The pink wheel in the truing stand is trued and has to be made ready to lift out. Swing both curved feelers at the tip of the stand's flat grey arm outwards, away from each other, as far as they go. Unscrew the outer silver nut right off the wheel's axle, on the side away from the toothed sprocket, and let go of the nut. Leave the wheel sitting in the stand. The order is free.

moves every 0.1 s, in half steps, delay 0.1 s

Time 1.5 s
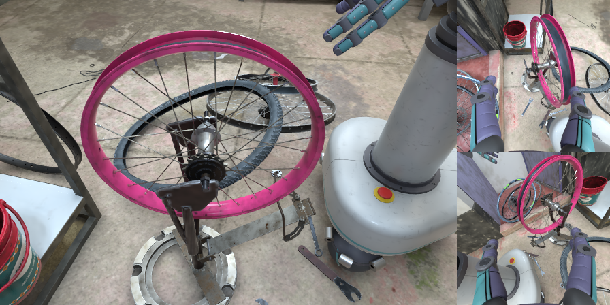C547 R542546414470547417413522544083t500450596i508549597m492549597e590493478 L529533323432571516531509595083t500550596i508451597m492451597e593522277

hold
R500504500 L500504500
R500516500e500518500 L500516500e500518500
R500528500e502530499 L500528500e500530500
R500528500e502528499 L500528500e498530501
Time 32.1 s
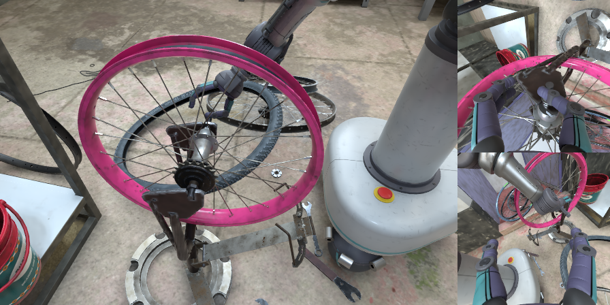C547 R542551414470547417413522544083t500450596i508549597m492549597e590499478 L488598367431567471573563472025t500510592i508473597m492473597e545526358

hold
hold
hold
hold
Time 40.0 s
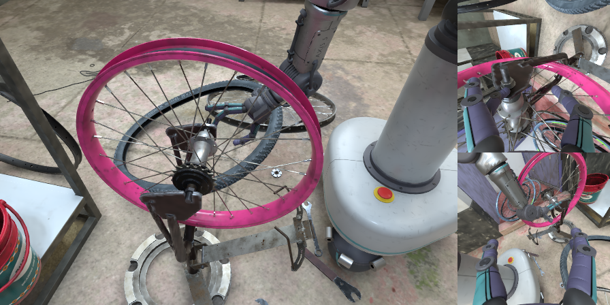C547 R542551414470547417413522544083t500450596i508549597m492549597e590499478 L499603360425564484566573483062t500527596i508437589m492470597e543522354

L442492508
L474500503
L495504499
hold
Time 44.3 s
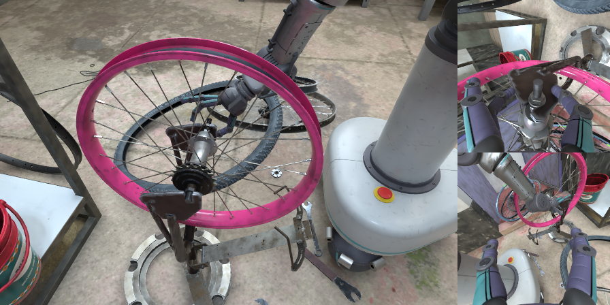C547 R542551414470547417413522544083t500450596i508549597m492549597e590499478 L489601362425564484566573483061t500527596i508437589m492473597e544525355

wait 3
L515516498498500501500
L530530496
L545516494
L552498493
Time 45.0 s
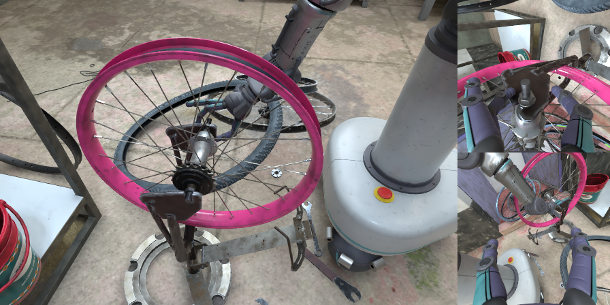C547 R542551414470547417413522544083t500450596i508549597m492549597e590499478 L493605361425564484566573482062t500527596i508437589m492471597e544526355

L544516493
L528538496
L506500499
L481448504e494450494
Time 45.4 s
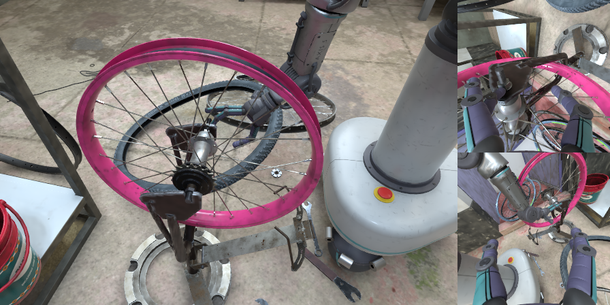C547 R541551414470547417413522544083t500450596i508549597m492549597e590499478 L500607360425564484566573482063t500527596i508437589m492469597e544527356

L451448508e494464490
L430486511e501512497
L461520504
L509532499
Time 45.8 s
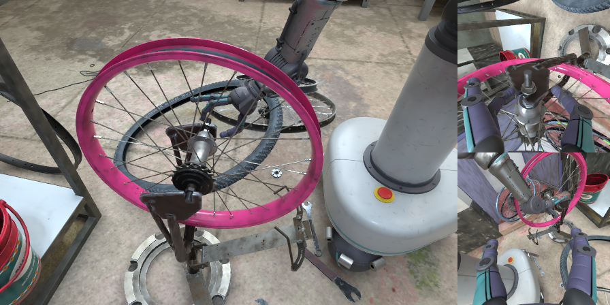C547 R542551414470547417413522544083t500450596i508549597m492549597e590498478 L490601362425564484566573482061t500527596i508437589m492473597e544526355

L543518494
L554498494
L544516493
L525538495
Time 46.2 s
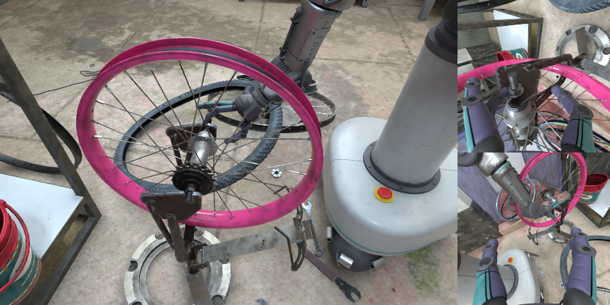C547 R542551414470547417413522544083t500450596i508549597m492549597e590499478 L499606361425564484566573482066t500527596i508437589m492464596e544526355

L504500500
L483446503
L452448509
L430486511
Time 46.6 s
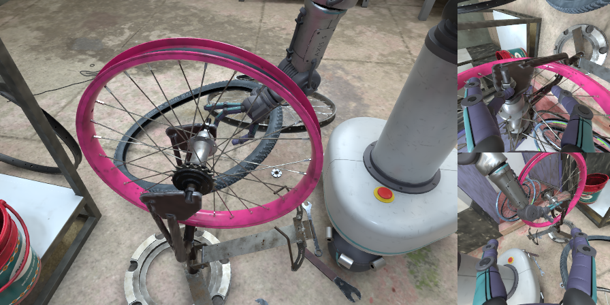C547 R542551414470547417413522544083t500450596i508549597m492549597e590499478 L498601361425564484566573482061t500527596i508437589m492472597e544522355

L461520504
L509534499
L543518494
L553498492
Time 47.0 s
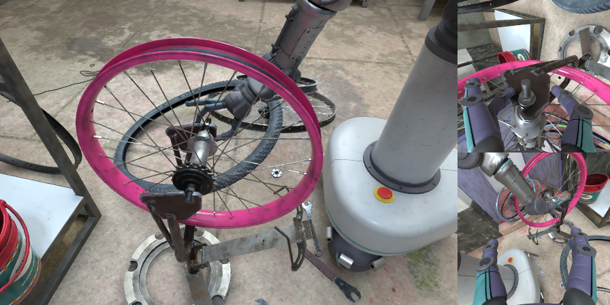C547 R542551414470547417413522544083t500450596i508549597m492549597e590499478 L493605362425564484566573482062t500527596i508437589m492471597e544527355

L544516493
L528536496
L507500500
L487452505
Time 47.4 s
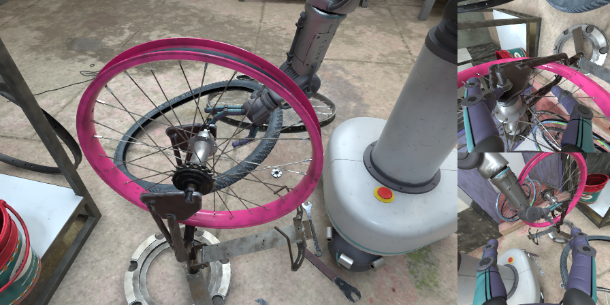C547 R542551414470547417413522544083t500450596i508549597m492549597e590499478 L501608360424563484565574483069t500527596i508437589m492456595e544526356

L449452509
L429486509
L461520504
L509532499
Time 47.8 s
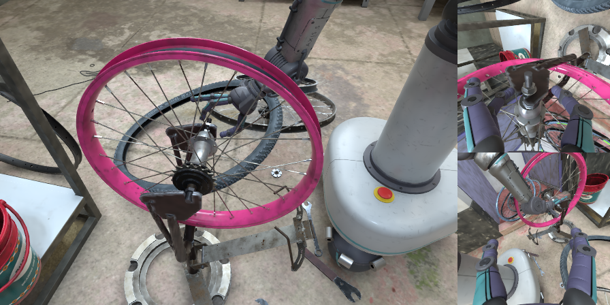C547 R542551414470547417413522544083t500450596i508549597m492549597e590499478 L490602362425564484566573482061t500527596i508437589m492472597e544526356

L543516494
L553498492
L544516493
L528538496
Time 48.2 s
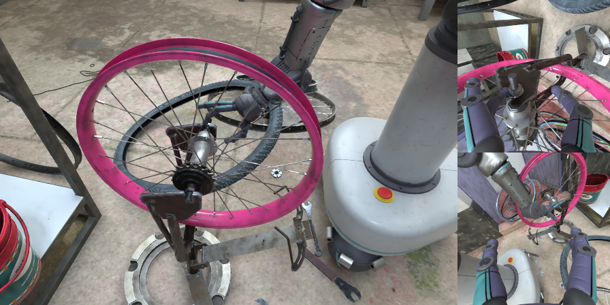C547 R542551414470547417413522544083t500450596i508549597m492549597e590499478 L498605361425564484566573482065t500527596i508437589m492466597e544526356

L507500500
L484450505
L449450509
L430486511
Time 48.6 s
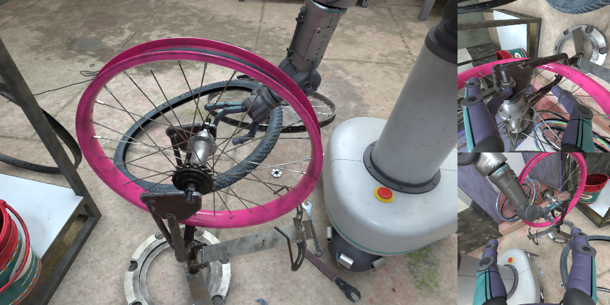C547 R542551414470547417413522544083t500450596i508549597m492549597e590499478 L498601361425564484566573482062t500527596i508437589m492471597e544522356

L461520504
L508532498
L543516494
L554498494
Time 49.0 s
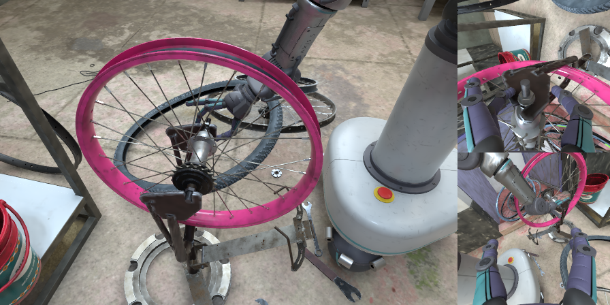C547 R542551414470547417413522544083t500450596i508549597m492549597e590499478 L493605362425564484566573482062t500527596i508437589m492471597e544526356

L545518494
L528538496
L506500499
L484450505
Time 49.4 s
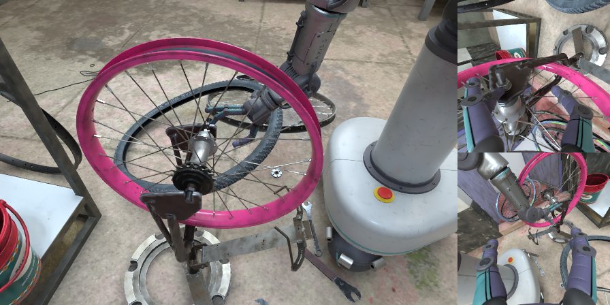C547 R542551414470547417413522544083t500450596i508549597m492549597e590499478 L501608361425564484566573482066t500527596i508437589m492463596e545527356

L451450508
L427482510
L447500508
L481500504500502500500
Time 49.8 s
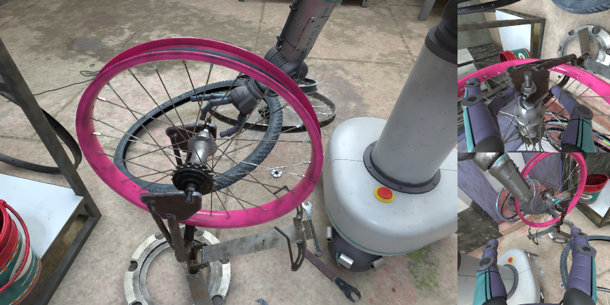C547 R542551414470547417413522544083t500450596i508549597m492549597e590499478 L489601363425564484566573482061t500527596i508437589m492473597e544525356

hold
hold
L500498500
hold
hold
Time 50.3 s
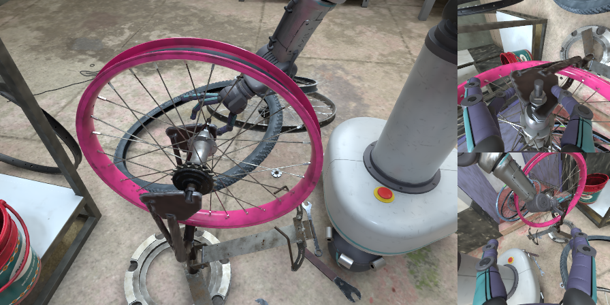C547 R542551414470547417413522544083t500450596i508549597m492549597e590499478 L489601363425564484566573482061t500527596i508437589m492473597e544525356

L500500500
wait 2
L515520498502498499500
L530534496
L545518494
L553498495
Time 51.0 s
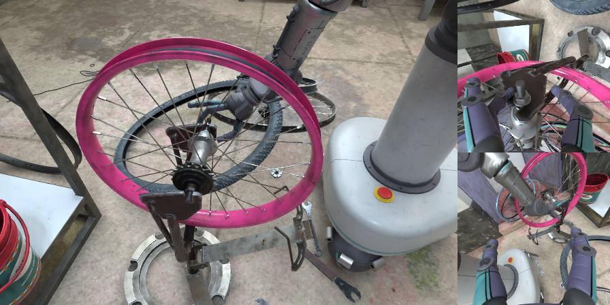C547 R542551414470547417413522544083t500450596i508549597m492549597e590499478 L494605362425564484566573483063t500527596i508437589m492469597e545526356

L545516494
L528538496
L506500499
L483450503
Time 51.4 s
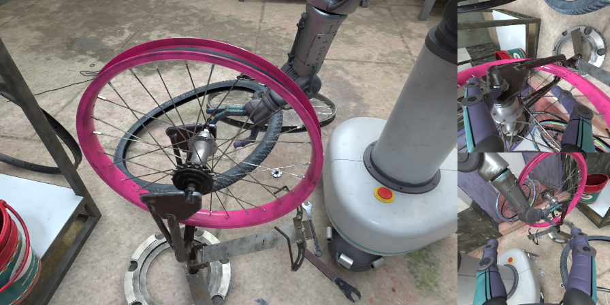C547 R542551414470547417413522544083t500450596i508549597m492549597e590499478 L500607361425564484566573483065t500527596i508437589m492464596e545526357

L448452507
L430488511
L460520507
L509532499
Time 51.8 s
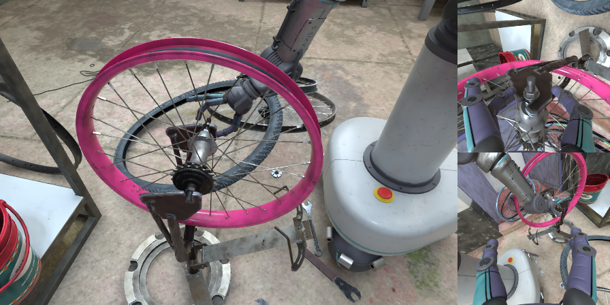C547 R542551414470547417413522544083t500450596i508549597m492549597e590499478 L490603363425565484566573483061t500527596i508437589m492473597e545526357

L543516494
L553498492e496478498
L545516494e499500494
L528538496
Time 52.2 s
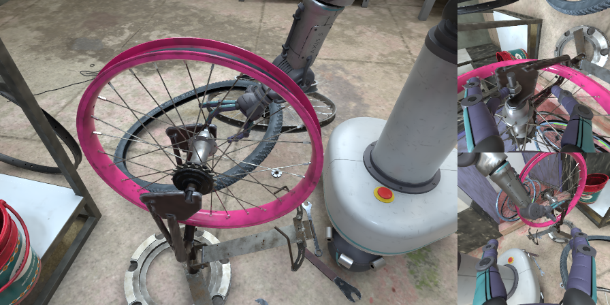C547 R542551414470547417413522544083t500450596i508549597m492549597e590499478 L499606362425564484566573483067t500527596i508437589m492462596e544526356

L507500500
L486450504
L449452509
L429486509
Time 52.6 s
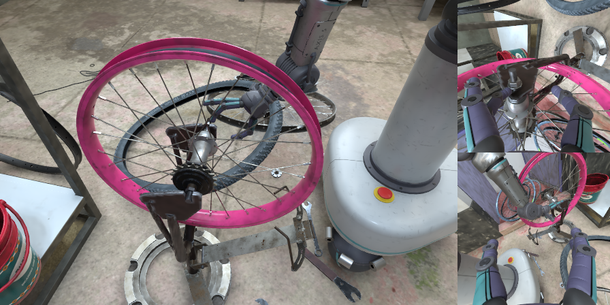C547 R542551414470547417413522544083t500450596i508549597m492549597e590499478 L495601362425564484566573483062t500527596i508437589m492471597e544522356

L461520504
L509532499
L544516496
L554498494
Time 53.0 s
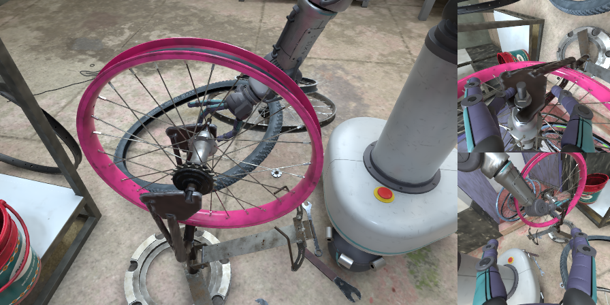C547 R542551414470547417413522544083t500450596i508549597m492549597e590499478 L496605362425564484566573483064t500527596i508437589m492466597e545527356

L545518494
L528538496
L506500499
L484450505
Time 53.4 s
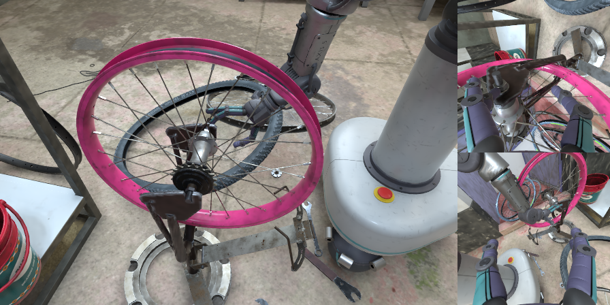C547 R542551414470547417413522544083t500450596i508549597m492549597e590499478 L500607362425564484566573483067t500527596i508437589m492460596e545526357

L448452507
L431486508
L461520504
L509532499
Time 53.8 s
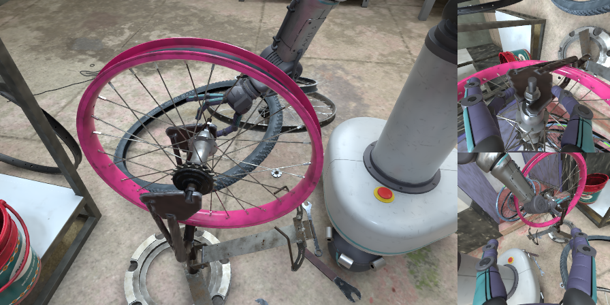C547 R542551414470547417413522544083t500450596i508549597m492549597e590499478 L491604363425565484566573483061t500527596i508437589m492473597e545526357

L544516496
L554498494
L545518494
L528538496
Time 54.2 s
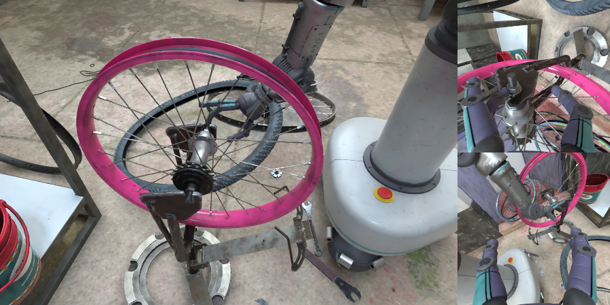C547 R542551414470547417413522544083t500450596i508549597m492549597e590499478 L499606362425564484566573483067t500527596i508437589m492461596e545526357

L506500499
L486450504
L449452509
L429486509
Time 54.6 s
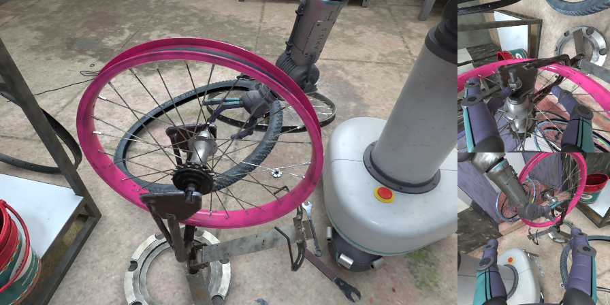C547 R542551414470547417413522544083t500450596i508549597m492549597e590499478 L495601362425564484566573483062t500527596i508437589m492471597e545522357

L461520504
L509532499
L541516495
L554498494
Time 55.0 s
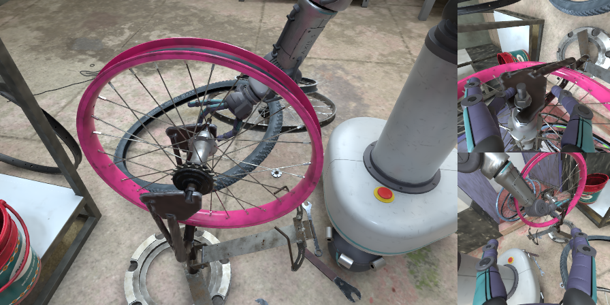C547 R542551414470547417413522544083t500450596i508549597m492549597e590499478 L494605363425564484566573483063t500527596i508437589m492469597e545527357

L547518493
L528538496
L506500499
L486450504
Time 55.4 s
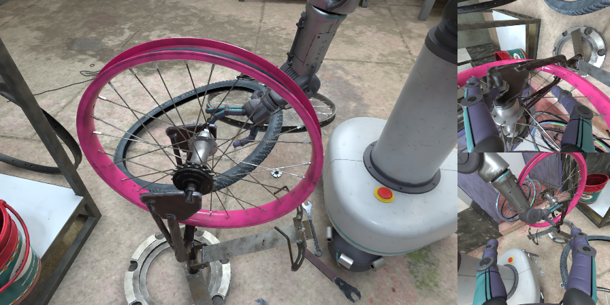C547 R542551414470547417413522544083t500450596i508549597m492549597e590499478 L500607362425564484566573483068t500527596i508437589m492458595e545526358

L451452508
L430486511
L460520507
L509532499
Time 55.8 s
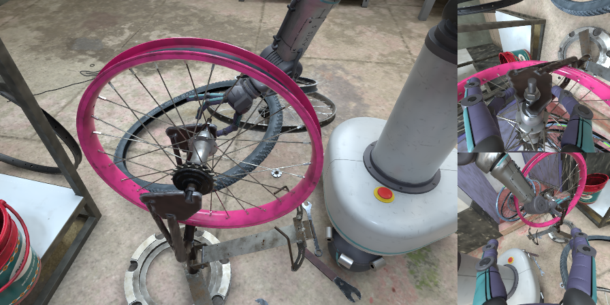C547 R542551414470547417413522544083t500450596i508549597m492549597e590499478 L490603363425564484566573483061t500527596i508437589m492472597e545526358

L543516494
L553498492
L545518494
L528538496
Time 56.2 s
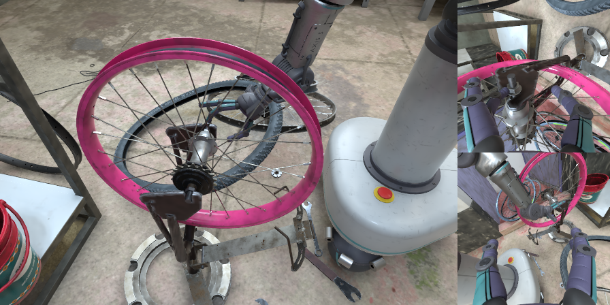C547 R542551414470547417413522544083t500450596i508549597m492549597e590499478 L499606362425564484566573483067t500527596i508437589m492461596e545526358

L507500500
L486450504e489452481
L451452508e489470477
L429486509
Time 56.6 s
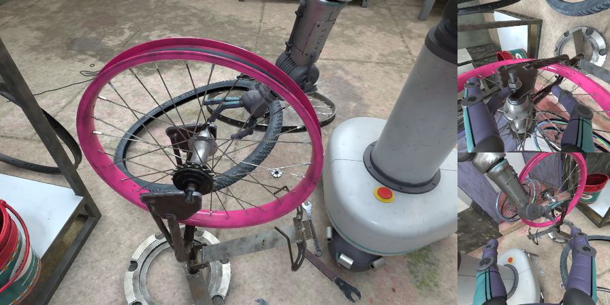C547 R542551414470547417413522544083t500450596i508549597m492549597e590499478 L495601363425564484566573483062t500527596i508437589m492471597e544522355

L460520507
L509532499
L543516494
L554498494
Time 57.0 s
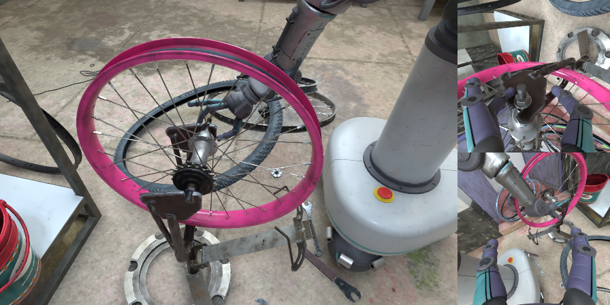C547 R542551414470547417413522544083t500450596i508549597m492549597e590499478 L494605363425564484566573483063t500527596i508437589m492469597e544527355

L545518494
L528538496
L506500499
L486450504
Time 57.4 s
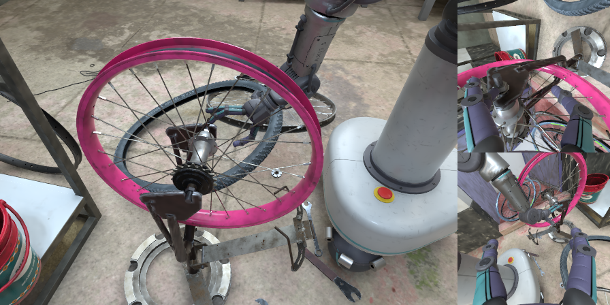C547 R542551414470547417413522544083t500450596i508549597m492549597e590499478 L500605362425564484566573483066t500527596i508437589m492464596e544527356

L451452508
L427482510
L447500508
L480500502
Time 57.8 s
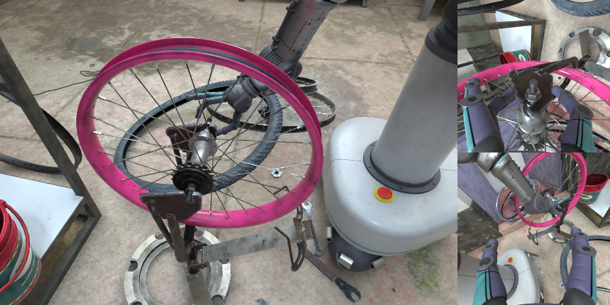C547 R542551414470547417413522544083t500450596i508549597m492549597e590499478 L489601364425564484566573483061t500527596i508437589m492472597e544525356

hold
hold
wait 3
L515518498
L532534495
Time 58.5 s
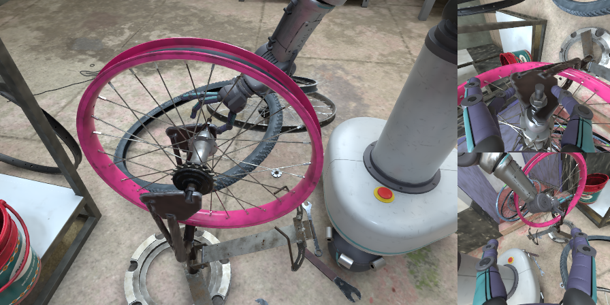C547 R542551414470547417413522544083t500450596i508549597m492549597e590499478 L489601364425564484566573483061t500527596i508437589m492473597e544526356

L547518493
L553498492
L544516493
L528538496
